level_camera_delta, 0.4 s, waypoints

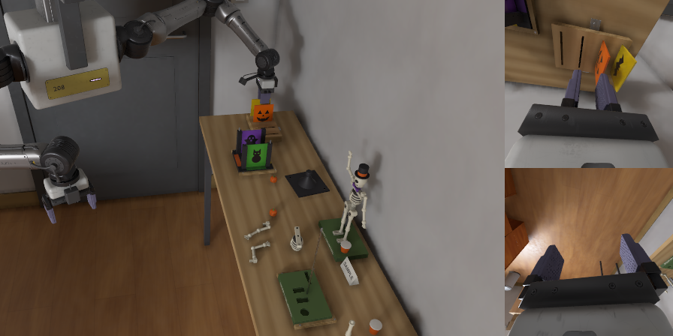R -410 899 930, 0 100 0, 82 0 57, 94. L 117 1004 1745, 0 100 0, -23 0 97, 26. Base. Camera 1166, 4 62 79, 100 -7 0

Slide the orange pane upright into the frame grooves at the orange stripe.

R500500500 L507526532500500500500 B500500500
